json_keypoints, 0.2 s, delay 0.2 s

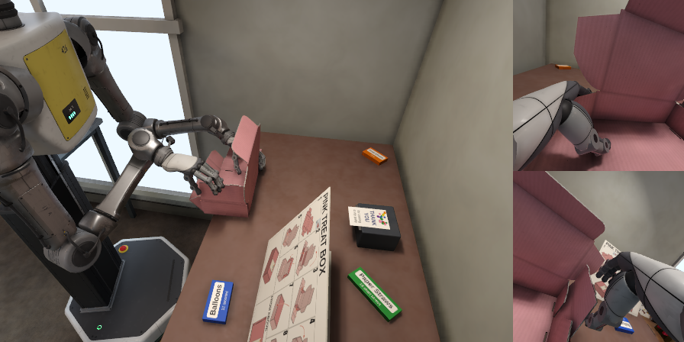R 452 -102 930, 44 -23 -87, 76 -42 50, 76, tips 11 6 134, 25 98 135, 7 97 135, -11 98 131. L 585 121 807, 8 -78 -62, -98 5 -18, 71, tips 12 -13 134, 24 -101 135, 7 -99 135, -12 -95 131. Base. Camera 553 -760 1551, 5 76 -65, 100 -8 -1
{"right": {"points": [399.3, -73.5, 1033.9, 416.2, -81.5, 906.1, 488.6, -121.6, 953.9], "thumb": [11.2, 5.7, 133.9], "index": [25.0, 97.6, 135.3], "middle": [6.7, 97.3, 135.2], "ring": [-11.2, 97.9, 131.1]}, "left": {"points": [575.7, 214.8, 881.4, 540.4, 123.5, 798.6, 629.4, 119.3, 814.9], "thumb": [12.5, -13.2, 133.9], "index": [24.4, -101.3, 135.2], "middle": [6.7, -98.7, 135.1], "ring": [-11.7, -95.2, 131.2]}, "base": [0.0, 0.0, 0.000]}

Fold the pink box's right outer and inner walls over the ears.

{"right": {"points": [350.2, -66.3, 976.7, 383.7, -71.7, 852.2, 452.0, -106.6, 908.4], "thumb": [11.3, 5.4, 134.0], "index": [25.0, 97.7, 135.2], "middle": [6.7, 97.5, 135.2], "ring": [-11.2, 98.1, 131.1]}, "left": {"points": [573.0, 212.4, 869.9, 535.1, 122.5, 784.0, 632.7, 117.1, 804.6], "thumb": [10.8, -3.6, 134.0], "index": [24.7, -100.0, 135.5], "middle": [6.6, -98.1, 135.2], "ring": [-11.8, -95.0, 131.2]}, "base": [0.2, -0.1, 0.000]}
